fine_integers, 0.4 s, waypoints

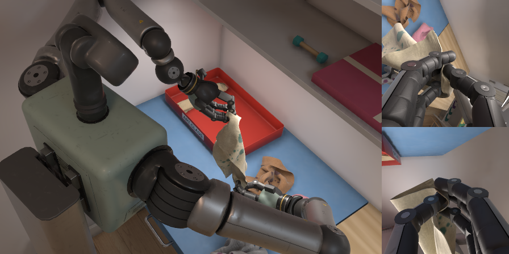R 443 -148 164, -14 95 -28, -99 -15 1, 0, tips 0 -6 145, 23 -5 144, 0 9 150, -23 -5 144. L 460 -66 447, 50 -55 -67, 39 -55 74, 0, tips 0 5 144, 23 5 144, 0 -11 149, -23 7 143. Base. Camera -283 -606 1349, 50 47 -73, 69 -73 1
44340,-14838,16391,-15357,13379,11635,0,0,-647,14488,2303,-522,14400,0,908,14971,-2303,-525,14386,46046,-6552,44745,22193,7507,4156,0,0,507,14418,2303,451,14361,0,-1080,14891,-2303,667,14310,0,0,0

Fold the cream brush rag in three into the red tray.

44702,-17096,20122,-14625,15436,9568,36,0,859,13759,2303,-728,14293,0,-697,14293,-2303,-615,14320,46763,-3754,42438,21454,8618,3352,0,0,-801,13714,2303,482,14343,0,465,14288,-2303,749,14272,-5,-6,2
